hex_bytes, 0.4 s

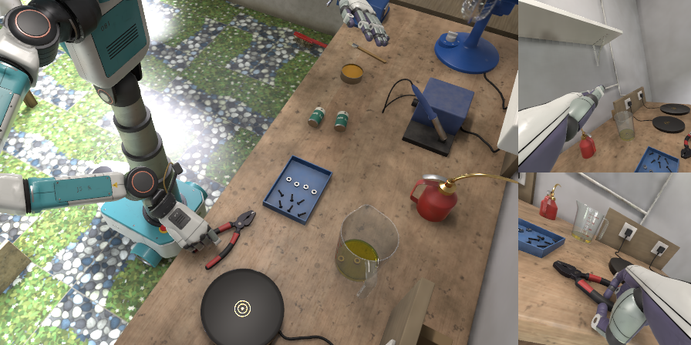R -115 905 439, 33 94 2, 70 -23 -68, 0, tips 21 36 103, 19 63 106, 7 32 69, -7 29 64, -17 31 56. L 192 593 773, -25 76 -60, -47 44 76, 26, tips 55 -104 74, 26 -140 93, 4 -150 97, -18 -141 93, -39 -121 80. Camera 905, 1 82 58, 100 -1 0

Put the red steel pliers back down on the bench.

804803804800800800F487F37A18177F18488058008048418027FC8227F28008267FA800800800800800B84800800800800800800800800800800800800800800800
